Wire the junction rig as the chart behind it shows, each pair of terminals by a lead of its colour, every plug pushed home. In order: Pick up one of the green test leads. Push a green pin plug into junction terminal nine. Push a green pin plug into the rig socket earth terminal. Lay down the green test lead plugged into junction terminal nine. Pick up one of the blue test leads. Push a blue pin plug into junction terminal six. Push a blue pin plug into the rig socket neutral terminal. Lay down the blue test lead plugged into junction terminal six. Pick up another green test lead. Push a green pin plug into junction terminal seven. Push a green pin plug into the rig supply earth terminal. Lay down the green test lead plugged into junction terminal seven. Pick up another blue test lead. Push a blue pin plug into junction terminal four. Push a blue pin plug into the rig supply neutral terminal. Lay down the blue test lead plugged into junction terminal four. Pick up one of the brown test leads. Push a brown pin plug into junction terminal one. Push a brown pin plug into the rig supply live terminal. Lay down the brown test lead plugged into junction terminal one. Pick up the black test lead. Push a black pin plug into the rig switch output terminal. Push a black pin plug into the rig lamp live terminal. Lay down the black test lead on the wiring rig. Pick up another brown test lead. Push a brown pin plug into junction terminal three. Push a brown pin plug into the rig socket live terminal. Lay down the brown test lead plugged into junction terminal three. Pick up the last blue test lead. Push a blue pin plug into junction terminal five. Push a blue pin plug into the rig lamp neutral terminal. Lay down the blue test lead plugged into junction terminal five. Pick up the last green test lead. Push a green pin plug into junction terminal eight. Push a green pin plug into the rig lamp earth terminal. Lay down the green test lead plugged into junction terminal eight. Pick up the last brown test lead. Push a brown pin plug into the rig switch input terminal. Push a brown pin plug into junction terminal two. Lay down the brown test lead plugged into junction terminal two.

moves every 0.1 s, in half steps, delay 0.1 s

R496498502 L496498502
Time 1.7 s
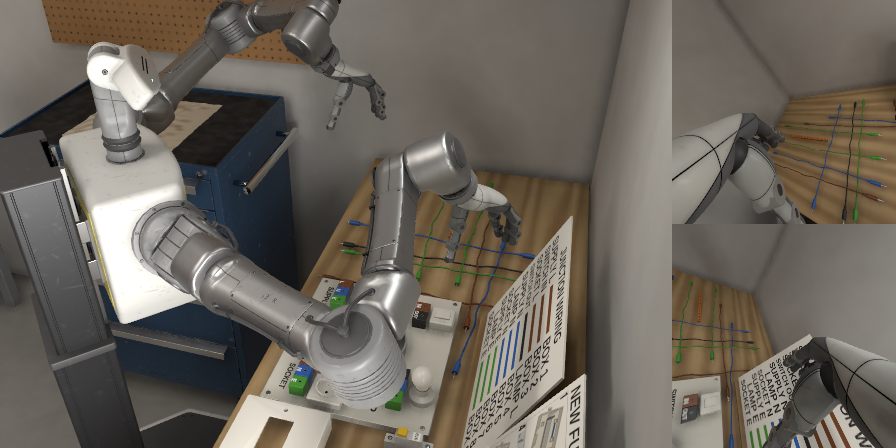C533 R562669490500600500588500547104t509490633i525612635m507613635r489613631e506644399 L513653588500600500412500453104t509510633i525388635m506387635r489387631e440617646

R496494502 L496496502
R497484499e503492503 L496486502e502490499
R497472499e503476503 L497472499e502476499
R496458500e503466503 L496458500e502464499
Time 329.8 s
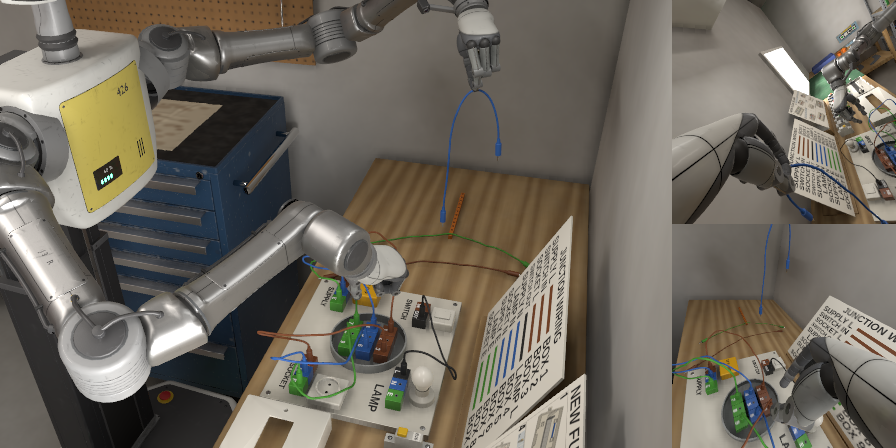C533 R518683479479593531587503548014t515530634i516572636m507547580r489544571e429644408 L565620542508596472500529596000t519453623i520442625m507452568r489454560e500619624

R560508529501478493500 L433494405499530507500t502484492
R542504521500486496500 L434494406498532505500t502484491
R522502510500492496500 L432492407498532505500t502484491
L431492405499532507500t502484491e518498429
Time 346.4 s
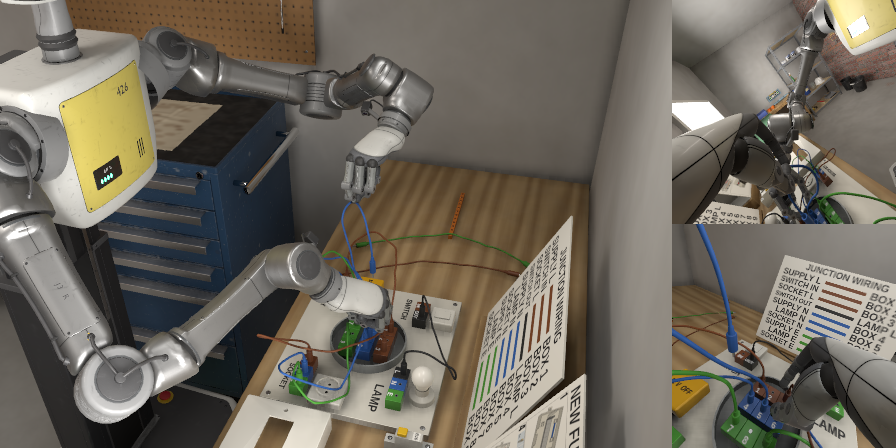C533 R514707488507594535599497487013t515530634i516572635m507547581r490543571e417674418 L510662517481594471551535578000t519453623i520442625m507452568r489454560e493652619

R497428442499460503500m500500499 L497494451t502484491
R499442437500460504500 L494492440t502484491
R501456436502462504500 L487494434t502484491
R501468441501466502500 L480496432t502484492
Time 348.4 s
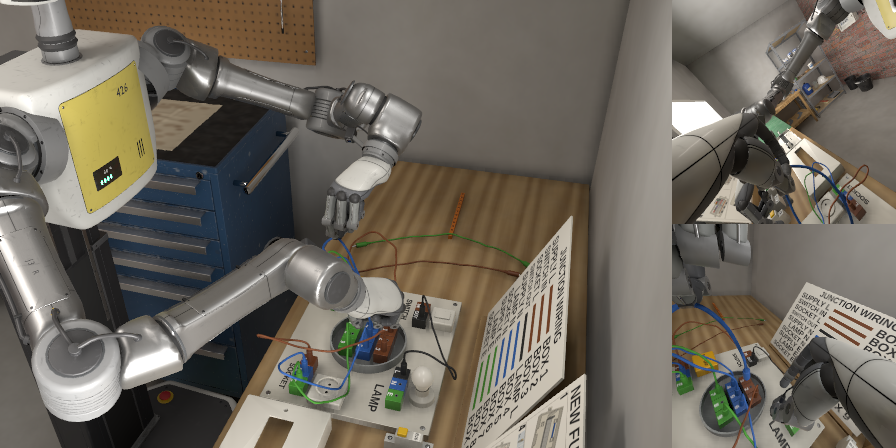C533 R514692469490593534596500528013t515529634i516572636m507547580r490543571e418647400 L502663490481594471551534579000t519453623i520442625m507452568r489454560e498653599

Lt502484491
R496498502 Lt502484491
Lt502484491
Lt502484492
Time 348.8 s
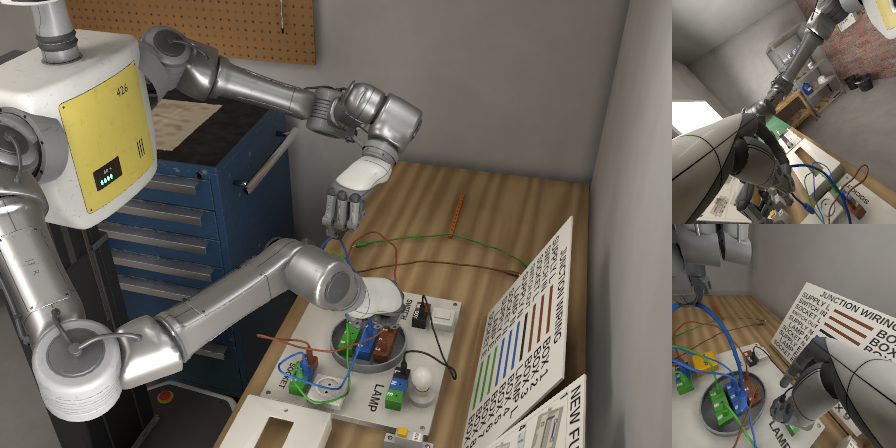C533 R514692469490593534596500528013t515529634i516572636m507547580r490543571e418647400 L502663490481594471551534579000t519453623i520442625m507452568r489454560e498653599

Lt502484492
Lt502484491
Lt502484491
Lt502484491
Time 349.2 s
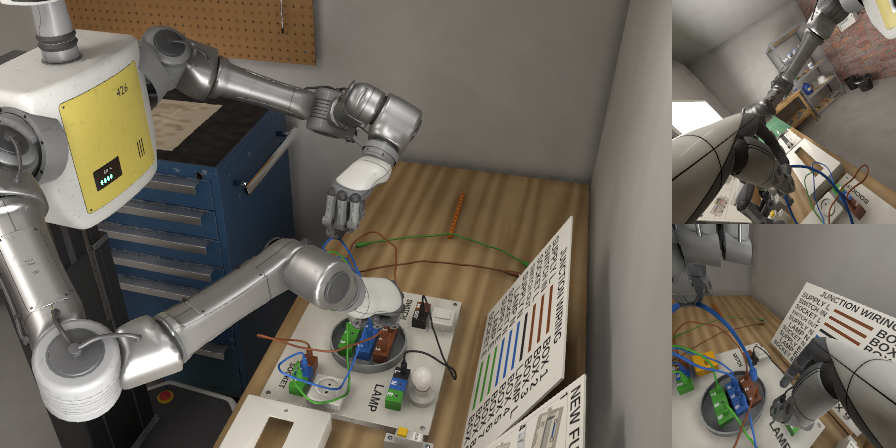C533 R514692469490593534596500528013t515529634i516572636m507547580r490543571e418647400 L502663490481594471551534579000t519453623i520442625m507452568r489454560e498653599

Lt502484492
Lt502484492
Lt502484491
Lt502484491
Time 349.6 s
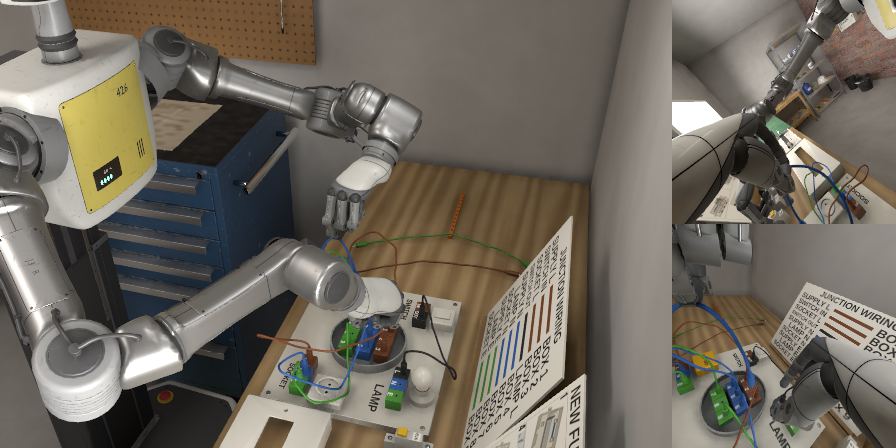C533 R514692469490593534596500528013t515529634i516572636m507547580r490543571e418647400 L502663490481594471551534579000t519453623i520442625m507452568r489454560e498653599

Lt502484491
Lt502484492
Lt502484492
Lt502484491
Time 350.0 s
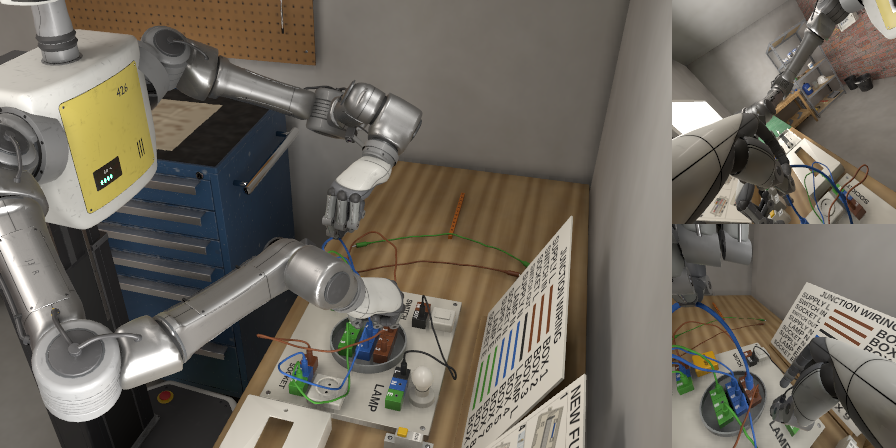C533 R514692469490593534596500528013t515529634i516572636m507547580r490543571e418647400 L502663490481594471551534579000t519453623i520442625m507452568r489454560e498653599

Lt502484491
Lt502484491
R495500509498500496500t500497500i500503500 Lt502484492
R492502523496500491500t499495500i500505500 Lt502484492
